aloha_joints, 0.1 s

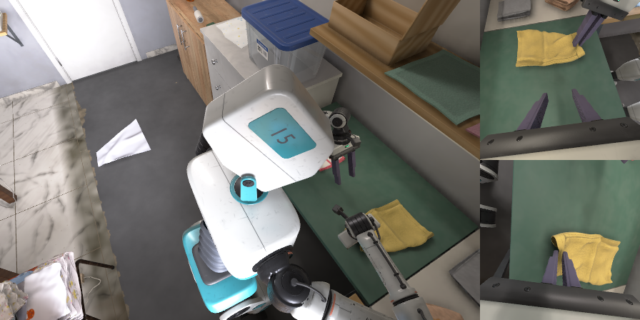R joints 84 52 -95 131 58 -80 -10, 429 -179 476, 39 2 -92, 92 4 39, 11. L joints 63 23 -51 88 79 -92 -33, 511 27 540, 2 -47 -88, -100 -4 0, 62. Torso joints 286. Base. Camera -81 -307 1452, 23 54 -81, 90 -44 -4
[1.108, 0.408, -0.886, 1.544, 1.375, -1.597, -0.583, 0.48, 1.460, 0.911, -1.664, 2.285, 1.007, -1.396, -0.175, 0.08, 0.286, 0.000, 0.000, 0.000]

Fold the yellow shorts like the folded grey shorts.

[1.107, 0.408, -0.886, 1.544, 1.375, -1.597, -0.583, 0.48, 1.478, 0.911, -1.650, 2.297, 1.026, -1.417, -0.174, 0.04, 0.286, 0.000, 0.000, 0.000]
